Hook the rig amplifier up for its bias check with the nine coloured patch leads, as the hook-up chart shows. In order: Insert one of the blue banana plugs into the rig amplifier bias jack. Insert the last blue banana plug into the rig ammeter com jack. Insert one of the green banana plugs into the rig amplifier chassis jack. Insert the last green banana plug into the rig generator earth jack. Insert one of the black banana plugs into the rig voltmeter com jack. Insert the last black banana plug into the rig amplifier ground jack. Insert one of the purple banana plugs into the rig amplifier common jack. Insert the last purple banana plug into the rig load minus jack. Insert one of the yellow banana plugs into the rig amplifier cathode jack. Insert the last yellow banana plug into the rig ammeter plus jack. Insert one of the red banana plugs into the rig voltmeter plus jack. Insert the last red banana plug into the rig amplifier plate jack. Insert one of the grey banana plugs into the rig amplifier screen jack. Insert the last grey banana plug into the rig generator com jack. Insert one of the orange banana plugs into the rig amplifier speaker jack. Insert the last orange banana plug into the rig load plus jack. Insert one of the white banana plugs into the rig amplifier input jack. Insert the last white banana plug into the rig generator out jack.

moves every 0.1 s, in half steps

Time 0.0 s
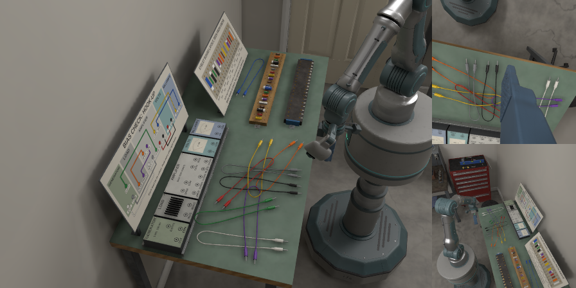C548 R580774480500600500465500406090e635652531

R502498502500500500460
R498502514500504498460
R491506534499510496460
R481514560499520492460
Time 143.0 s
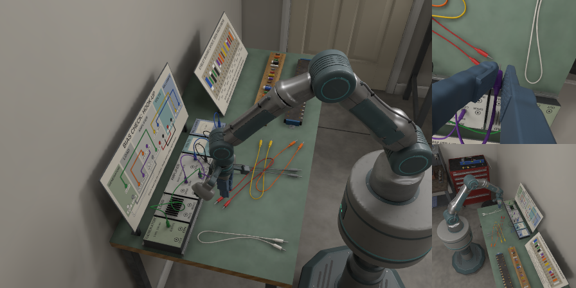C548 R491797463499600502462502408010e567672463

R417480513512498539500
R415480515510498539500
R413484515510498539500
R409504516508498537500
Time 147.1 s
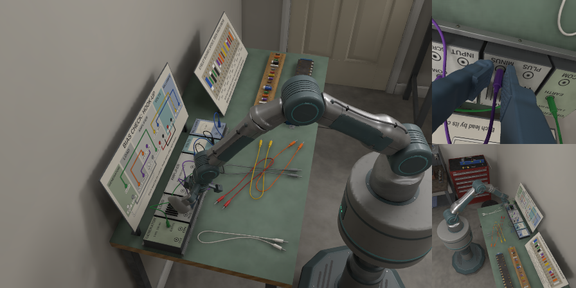C548 R460818468473596508465498406016e550692464

R500486500491498465500
R500490500494498473500
R502492500497498482500
R502494502499500492500
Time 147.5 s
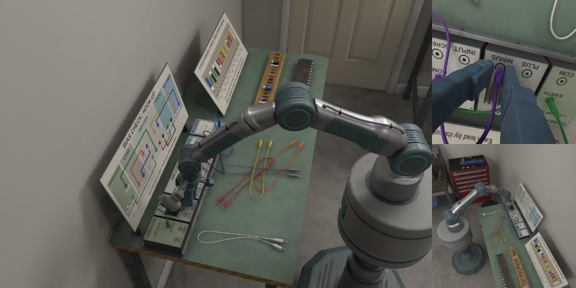C548 R459817468490599504466501406016e546699465

R505496503
hold
hold
hold
R502496502500500500484
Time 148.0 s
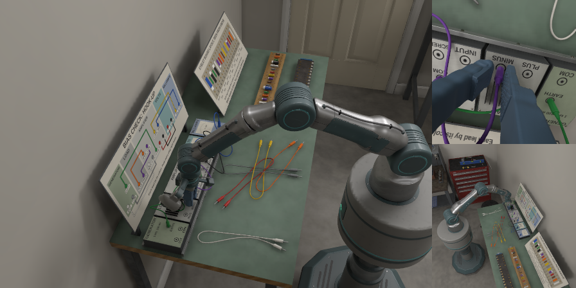C548 R460817469490599504466500406016e546699465

hold
hold
hold
R504500501500500502500
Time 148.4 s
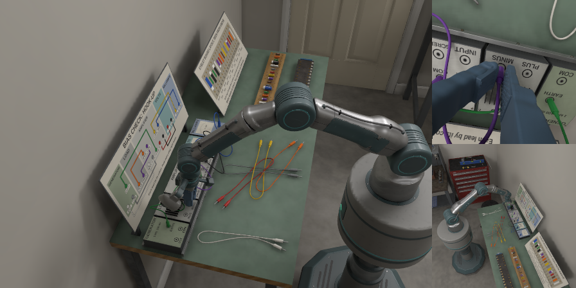C548 R460817469490599504466500406009e546699465

R504504501501500506500
R504510501503500506500
R504520501503500504500
R504526501503500504500
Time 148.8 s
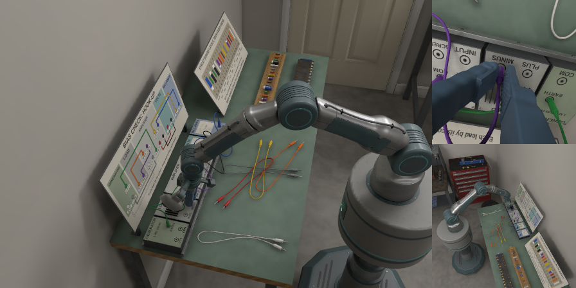C548 R460817468487599505466500406009e546698465

R504526501501500504500
R506518501501500506500
R508518499503500506500
R508512501
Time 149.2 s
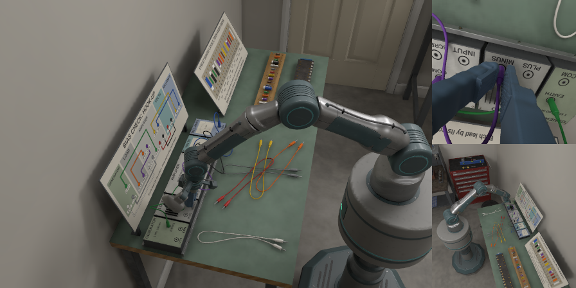C548 R460818469482598507466500406009e547697464

R506504501499500496500
R506498501497500492500
hold
hold
